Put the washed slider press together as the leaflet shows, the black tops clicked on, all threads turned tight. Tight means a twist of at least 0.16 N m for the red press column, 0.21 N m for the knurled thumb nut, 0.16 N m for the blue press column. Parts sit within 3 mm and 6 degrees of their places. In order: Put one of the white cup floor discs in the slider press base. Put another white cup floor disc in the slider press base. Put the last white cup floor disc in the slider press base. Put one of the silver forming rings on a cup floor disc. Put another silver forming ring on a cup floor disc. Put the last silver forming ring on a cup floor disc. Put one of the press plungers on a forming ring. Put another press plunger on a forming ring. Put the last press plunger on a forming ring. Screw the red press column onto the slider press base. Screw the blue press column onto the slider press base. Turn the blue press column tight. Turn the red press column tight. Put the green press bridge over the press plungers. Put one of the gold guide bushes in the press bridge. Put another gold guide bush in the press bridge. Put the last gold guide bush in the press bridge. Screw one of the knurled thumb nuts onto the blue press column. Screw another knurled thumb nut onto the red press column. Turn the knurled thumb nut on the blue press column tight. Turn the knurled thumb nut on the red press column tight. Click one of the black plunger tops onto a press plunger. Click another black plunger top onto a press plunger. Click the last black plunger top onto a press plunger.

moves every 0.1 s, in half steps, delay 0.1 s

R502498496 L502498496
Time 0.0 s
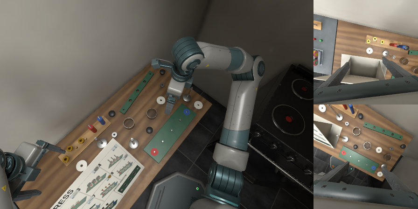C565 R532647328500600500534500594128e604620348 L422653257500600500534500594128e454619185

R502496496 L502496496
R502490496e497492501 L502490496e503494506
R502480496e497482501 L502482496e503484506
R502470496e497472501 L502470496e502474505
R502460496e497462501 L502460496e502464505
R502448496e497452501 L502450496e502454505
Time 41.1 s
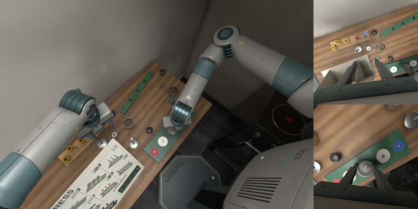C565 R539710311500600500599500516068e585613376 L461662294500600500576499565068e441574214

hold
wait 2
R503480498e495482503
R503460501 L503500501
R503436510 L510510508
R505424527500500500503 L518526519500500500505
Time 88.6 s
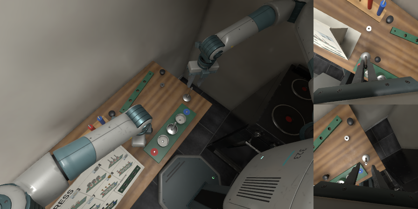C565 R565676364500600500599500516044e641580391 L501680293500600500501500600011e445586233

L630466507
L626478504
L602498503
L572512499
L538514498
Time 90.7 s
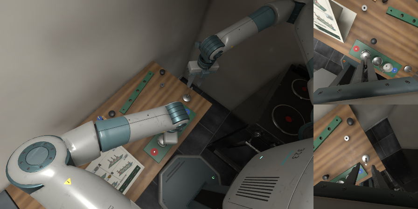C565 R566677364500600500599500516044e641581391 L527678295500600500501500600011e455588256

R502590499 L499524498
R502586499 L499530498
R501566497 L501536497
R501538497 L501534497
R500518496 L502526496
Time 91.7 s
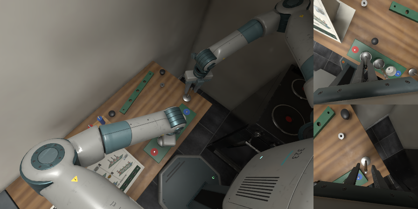C565 R566694364500600500599500516044e638591391 L527687295500600500501500600011e456595256

R501496497500500500464
hold
hold
hold
hold
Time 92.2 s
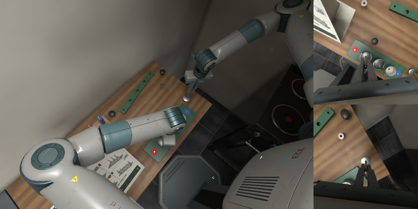C565 R566694364500600500599500516011e638591391 L527687295500600500501500600011e456595256

hold
hold
R500496496
hold
hold
L500498496500500500521
hold
hold
L501500497
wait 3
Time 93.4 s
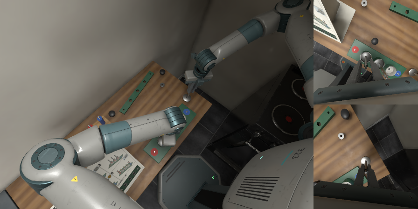C565 R566694364500600500599500516011e638591391 L527687295500600500501500600032e456595256

L501480497
R501494497e491490501 L501458497
R500480496e494482501 L501432497
R497462490e497474502 L495418496
R491438468 L472416500
R481422444 L442424504500500500503
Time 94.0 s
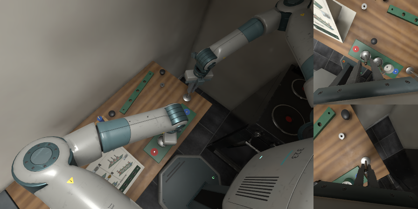C565 R566692364500600500599500516011e638589391 L527680295500600500501500600032e455590256

R470422413 L404450511e462448427
R463430394 L375476513e457466412
R457444381 L355498519
R458456374 L347508521500500500504
R457466372 L346510522
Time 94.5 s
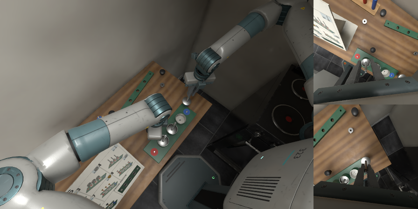C565 R560679349500600500599500516011e628583391 L510671298501600500501500600035e448580243

R460478377 L347510521
R469496400e394510479 L347512521
R479512429 L347512521501500502504
R489514458 L347512521
L347512521e494510478
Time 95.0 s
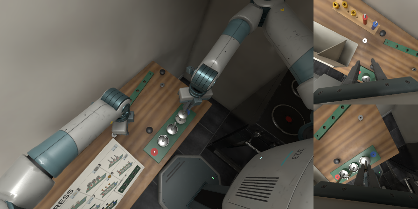C565 R553676328500600500599500516011e607584388 L480673302501600500502500600043e443582229

R500504493 L348512523e496510486
L348512523502498503503e499512498
L350520522e502518511
L356528520e505528520
L384540516
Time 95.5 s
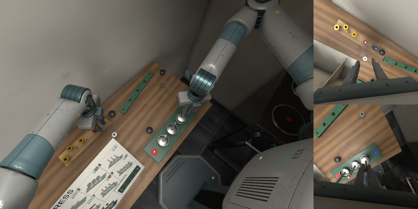C565 R552678326500600500599500516011e604585388 L450676307501600500501500600046e443584225

R502496499 L420544510
L457536507
hold
hold
L502500499
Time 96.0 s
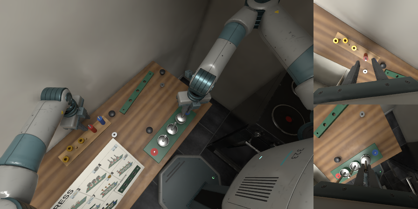C565 R552678326500600500599500516011e604585388 L433683309501600500501500600046e443589228

hold
hold
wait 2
R504498500 L504496500
R504500500 L505496501
hold
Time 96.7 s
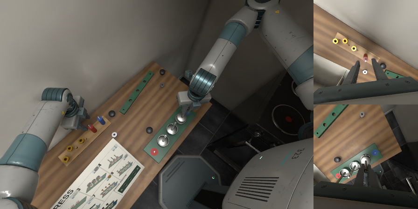C565 R552678326500600500599500516011e604585388 L433683309500600500501500600046e443589228

hold
hold
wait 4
R502508499 L505510497
R500516500 L504526495
R500524500 L504550495
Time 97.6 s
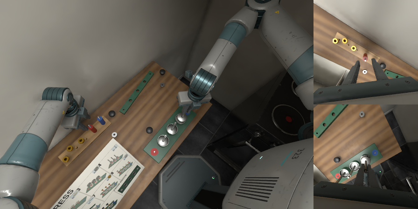C565 R552678326500600500599500516011e605585388 L434683310500600501501499600046e443589228

R500524500 L502570496
R502530499 L503580498
R502536499 L503582498
R502534499 L503566498
R502528499 L502546496
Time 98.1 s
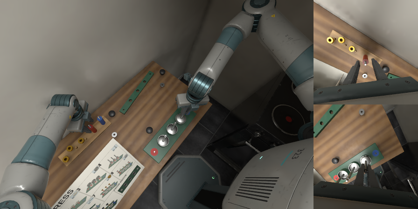C565 R552684326500600500599500516011e604590387 L434696309500600500501500600046e445597230

R503516498 L502526499
L502510499
hold
hold
L503498498500502500460
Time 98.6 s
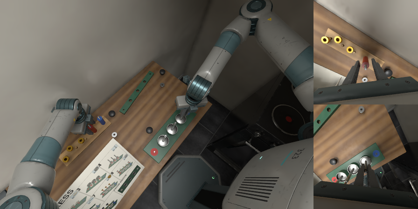C565 R552688326500600500599500516011e604593387 L434702309500600500501500600046e445600231

R502498499 L502498499500502500460
L502498499500500500460
L502498499500500500490
L502498499500500500490
L502498499500500500490
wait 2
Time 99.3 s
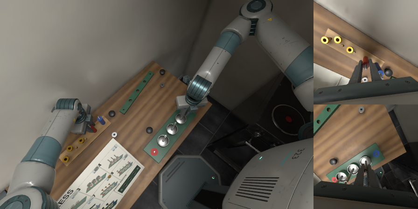C565 R552688326500600500599500516011e604593387 L434703309500600500501500600024e445600231

hold
hold
R502498499500500500521
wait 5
R502480499 L503480498
R502460499 L503460498
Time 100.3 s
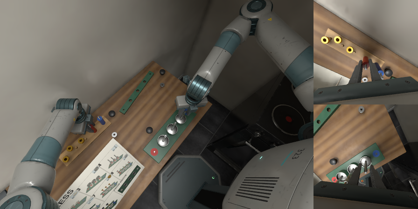C565 R552688326500600500599500516032e604593387 L434703309500600500501500600024e445601231

R502434499 L503424498
R504416500 L505394497
R515406514e528426509 L507368496500498500500e487426487
R531408533 L511356496500496500500
R554428563 L519352493498494501500
